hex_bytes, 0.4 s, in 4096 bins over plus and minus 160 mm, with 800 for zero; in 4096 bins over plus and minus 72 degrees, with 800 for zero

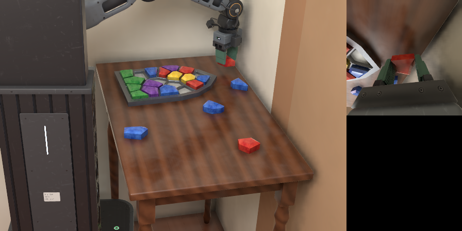R 211 849 1872, 1 100 0, 71 -1 70, 48. Base. Camera 1680, 1 50 86, 100 -3 0

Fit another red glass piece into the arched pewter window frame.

7A65926B180780DA15921800800800
